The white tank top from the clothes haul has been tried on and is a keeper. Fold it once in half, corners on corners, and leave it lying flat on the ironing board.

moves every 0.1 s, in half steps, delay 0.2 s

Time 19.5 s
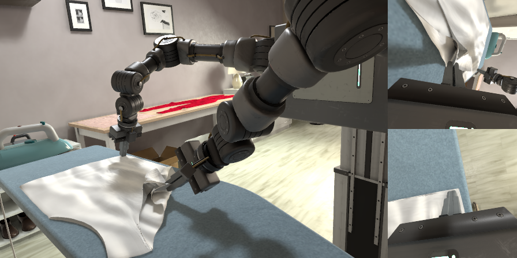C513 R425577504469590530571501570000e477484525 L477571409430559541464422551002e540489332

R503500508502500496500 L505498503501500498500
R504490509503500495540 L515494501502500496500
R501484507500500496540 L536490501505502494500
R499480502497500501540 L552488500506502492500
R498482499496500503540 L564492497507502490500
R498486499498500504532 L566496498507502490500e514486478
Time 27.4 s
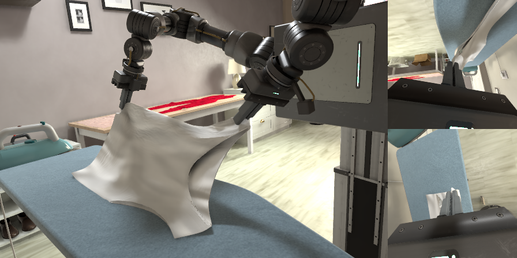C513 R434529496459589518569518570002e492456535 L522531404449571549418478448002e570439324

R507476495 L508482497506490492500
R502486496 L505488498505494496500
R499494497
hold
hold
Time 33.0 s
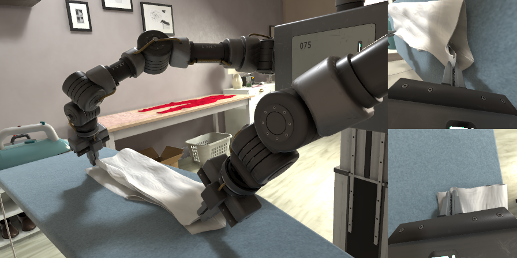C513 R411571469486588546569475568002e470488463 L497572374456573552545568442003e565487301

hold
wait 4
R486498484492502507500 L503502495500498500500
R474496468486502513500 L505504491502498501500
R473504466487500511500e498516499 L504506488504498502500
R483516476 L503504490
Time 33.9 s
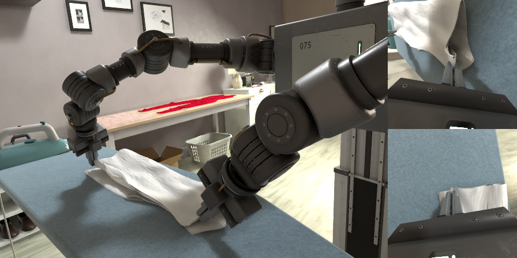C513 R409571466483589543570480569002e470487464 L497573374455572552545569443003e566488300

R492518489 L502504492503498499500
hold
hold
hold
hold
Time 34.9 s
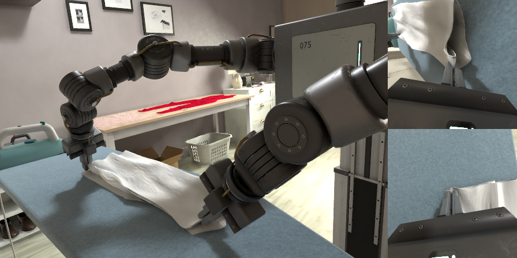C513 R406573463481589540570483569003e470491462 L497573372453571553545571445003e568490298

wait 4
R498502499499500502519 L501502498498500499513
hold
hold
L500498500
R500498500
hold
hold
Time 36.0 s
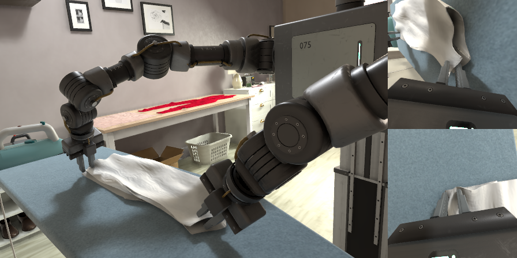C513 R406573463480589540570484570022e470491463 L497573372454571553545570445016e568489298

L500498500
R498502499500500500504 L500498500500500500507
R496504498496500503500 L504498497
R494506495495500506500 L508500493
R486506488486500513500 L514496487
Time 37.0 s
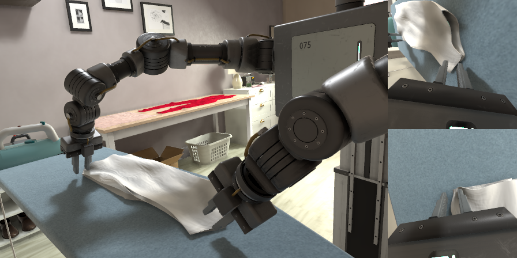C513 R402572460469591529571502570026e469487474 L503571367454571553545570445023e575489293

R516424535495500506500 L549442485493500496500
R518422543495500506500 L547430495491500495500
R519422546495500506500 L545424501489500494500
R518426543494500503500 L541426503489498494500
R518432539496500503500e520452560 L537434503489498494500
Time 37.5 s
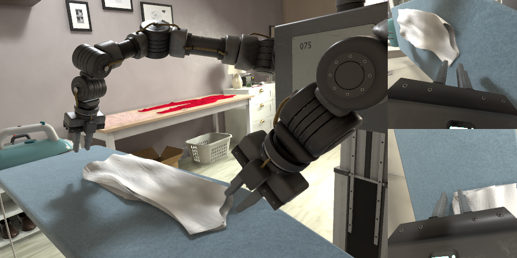C513 R404554467463590524571511570026e470473491 L514557363455575549547566441023e585477290

R516442533496500503500e520456549 L532444503491500495500
R511458526 L524460501495500497500
R507476517497502501500 L515476501496500498500
R503490508 L506490501
R500498500 L500496500
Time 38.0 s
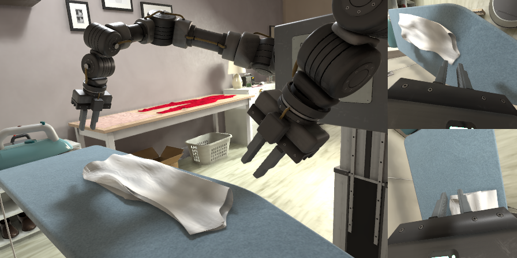C513 R408542474461590521570514570026e474465502 L521545364457579543549561438023e590465291

hold
hold
R506490514499500502540 L512490502500500500540
R512478529499498502540 L526478507500500500540e520478501
R517466545498498504540 L537466510500500500540e529468501
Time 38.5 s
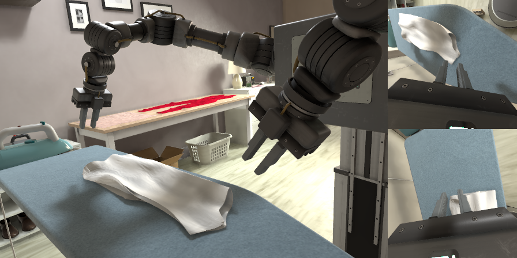C513 R408541475461590521571515569026e475465503 L521544364457579543550561438023e590464292

R519462550498498504540 L543462513500500500540
R515468544498500504540 L536468510500500500540
R510480528499500502529 L525480504
R503492511 L511492501
hold
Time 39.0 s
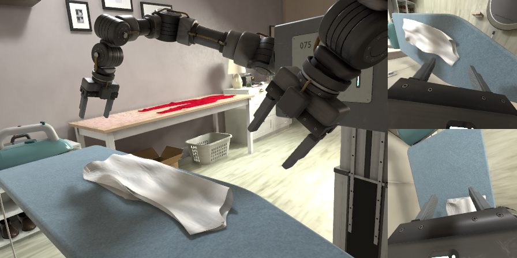C513 R411534484459589519570518570090e479462515 L529537366457579543549561438090e596458292

R500500500
L500500500
hold
hold
R500500500
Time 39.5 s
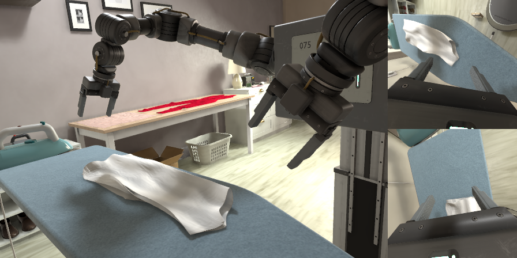C513 R411534485459589519570517570090e479461515 L529536366457579543549561438090e597458292

hold
hold
hold
hold
hold
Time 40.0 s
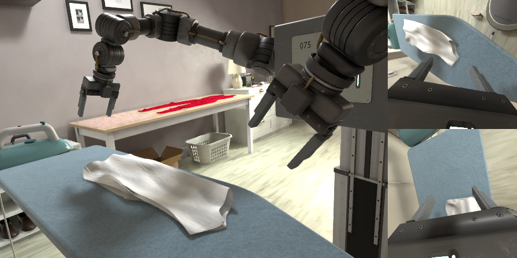C513 R411534485459589519570517570090e479461515 L529536366457579543549561438090e597458292

hold
hold
hold
hold
hold
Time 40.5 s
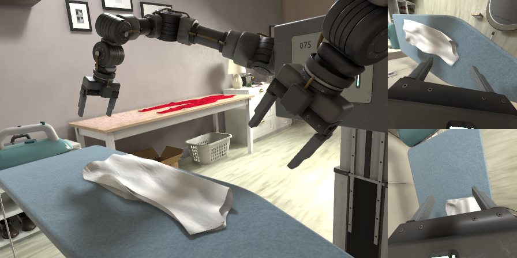C513 R411534485459589519570517570090e479461515 L529536366457579543549561438090e597458292

done
